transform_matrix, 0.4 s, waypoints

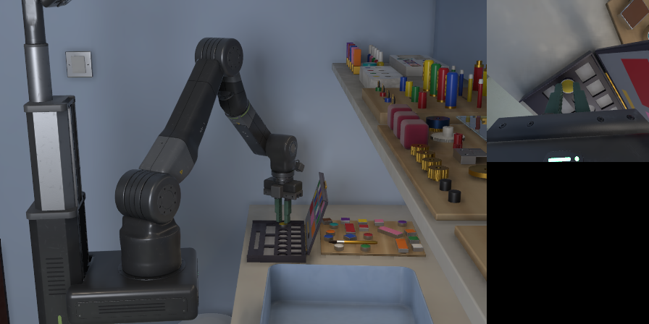R 435 393 37, 0 0 -100, 79 -62 0, 17. Base. Camera 182 -1568 731, 7 97 -25, 100 -7 -2
matrix: 0.616 0.788 0.004 0.435 0.788 -0.616 -0.001 0.393 0.002 0.004 -1.000 0.037; gripper: 0.017
base: 0.000 0.000 0.000

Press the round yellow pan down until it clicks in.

matrix: 0.616 0.788 0.004 0.434 0.788 -0.616 -0.001 0.393 0.002 0.004 -1.000 0.027
